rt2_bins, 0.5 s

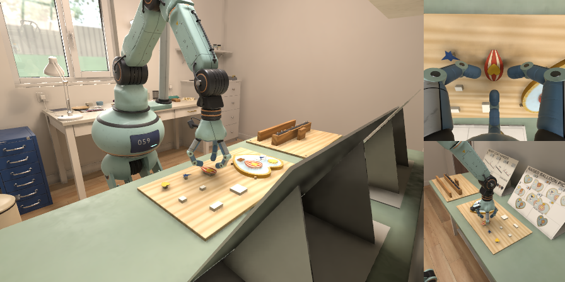R 496 -26 43, -1 1 -100, 50 87 0, 46, tips 0 -31 132, 27 15 132, -27 15 132. Base. Camera 946 -482 335, -66 68 -32, 71 70 1

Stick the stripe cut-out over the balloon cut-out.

0 128 128 112 128 128 128 172 128 128 128 128 128 128 128 128 128 128 128 128
